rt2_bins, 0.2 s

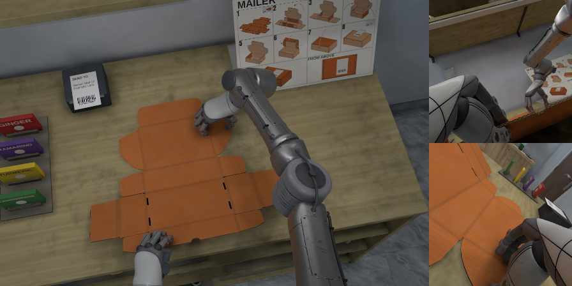R 765 -197 19, 2 0 -100, 6 100 0, 47, tips 13 20 134, 25 83 135, 6 82 135, -11 83 131. L 451 -6 116, 65 -37 -66, -72 -1 -70, 0, tips 16 -36 133, 22 -49 133, 7 -51 134, -12 -52 131. Base. Camera 162 -68 1298, 40 -8 -91, -20 -98 0

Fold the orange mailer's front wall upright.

0 128 128 128 128 128 128 132 128 128 128 128 128 128 128 128 128 128 128 128 144 128 145 129 150 127 255 128 128 128 128 128 128 128 128 128 128 128 128 128 128 128
